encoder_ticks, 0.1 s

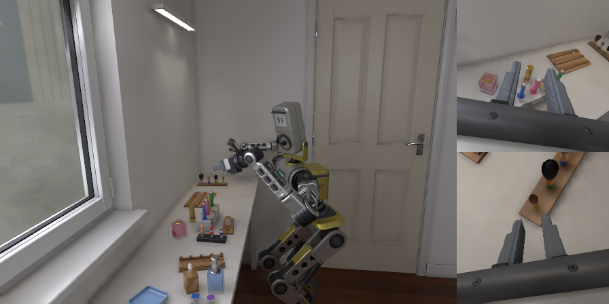R joints 70 118 -74 98 -46 61 -59, 326 -537 89, 58 33 -74, 49 -87 0, 23. L joints 77 68 -32 103 -68 69 -12, 470 247 334, 59 -72 -36, -77 -64 0, 32. Torso joints 217. Base. Camera 583 1533 678, -12 -97 -21, -99 13 -3
2845,3387,1203,3163,1522,2738,1382,23,2928,2818,1685,3215,1272,2833,1917,32,217,0,0,2048

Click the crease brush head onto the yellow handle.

2841,3375,1194,3162,1519,2723,1382,23,2929,2818,1685,3214,1271,2833,1917,32,217,0,0,2048
